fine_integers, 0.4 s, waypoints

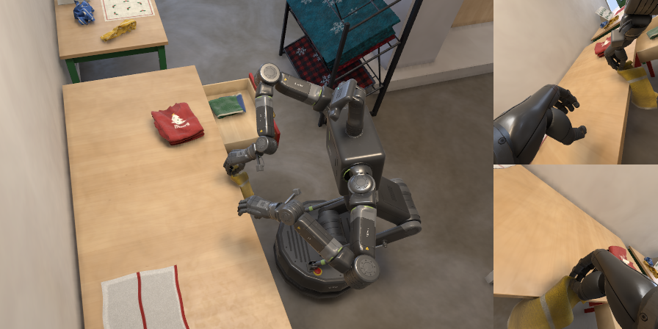R 522 -35 840, 13 -2 -99, 98 -15 14, 0, tips 16 43 122, 21 57 125, 4 56 124, -13 52 122, -28 54 109. L 477 228 934, 25 -18 -95, -77 56 -31, 39, tips 15 -20 124, 21 -74 125, 4 -74 125, -13 -75 122, -28 -77 109. Base. Camera 671 1126 2383, -11 -61 -78, -99 10 6
52173,-3497,84039,23009,19799,1362,0,1584,4327,12189,2145,5723,12501,383,5571,12378,-1271,5235,12199,-2761,5448,10943,47695,22839,93379,-13522,26451,-4194,3946,1463,-1979,12428,2110,-7424,12532,414,-7425,12510,-1272,-7506,12157,-2783,-7664,10945,0,0,0

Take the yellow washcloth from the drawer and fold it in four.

61148,-1328,83348,22493,20112,1595,0,1717,5714,11591,2050,4634,12095,413,5379,12258,-1272,5313,12200,-2770,5502,10942,48465,21085,92558,-13155,26665,-4190,3972,1475,-1955,12430,2107,-7432,12531,417,-7432,12507,-1269,-7514,12154,-2777,-7682,10944,4,-7,0
